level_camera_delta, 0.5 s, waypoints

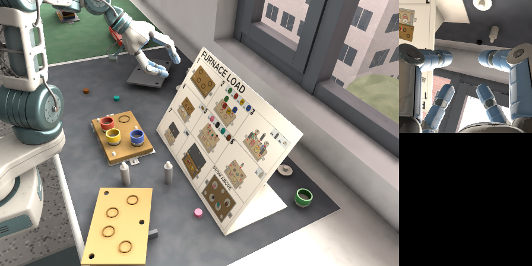R -66 480 891, 75 66 -4, 31 -29 91, 56, tips 0 -37 158, 37 0 157, 0 37 157, -37 0 157. Base. Camera 667, 4 64 76, 100 -6 0

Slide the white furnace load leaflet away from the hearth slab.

R500499498500500500501t500501499i500500500m500500500r500500500 B499500497
